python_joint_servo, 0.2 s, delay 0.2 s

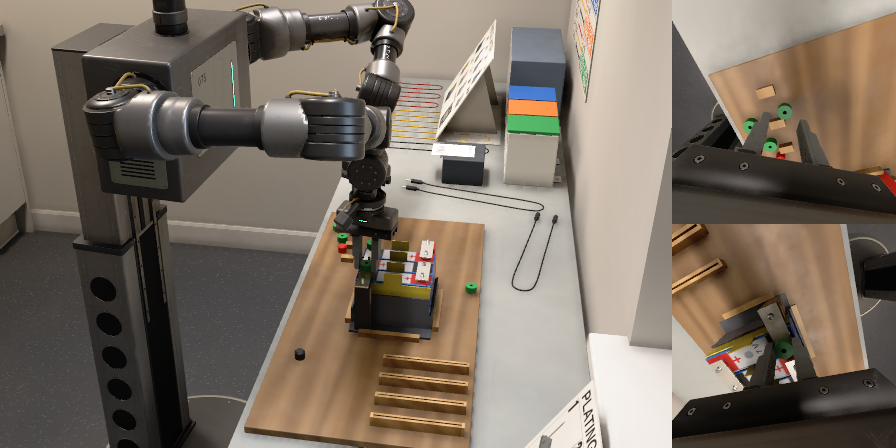R joints 97 6 -111 106 -69 2 104, 448 -51 143, 0 0 -100, -100 8 0, 23. L joints 92 45 -124 131 -63 -20 57, 357 297 77, 0 -1 -100, 92 -40 0, 38. Torso joints 769. Base. Camera 798 -1446 1009, -25 84 -48, 96 28 -1
right.servo_j([1.699, 0.105, -1.932, 1.852, -1.201, 0.030, 1.807])
right.gripper.move(0.023)
left.servo_j([1.608, 0.782, -2.167, 2.293, -1.099, -0.343, 1.003])
left.gripper.move(0.038)
torso.move(0.769)
base.move(0.000, 0.000, 0.000)

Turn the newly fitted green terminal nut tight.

right.servo_j([1.683, 0.111, -1.911, 1.855, -1.224, 0.017, 2.751])
right.gripper.move(0.013)
left.servo_j([1.607, 0.782, -2.167, 2.292, -1.099, -0.345, 1.003])
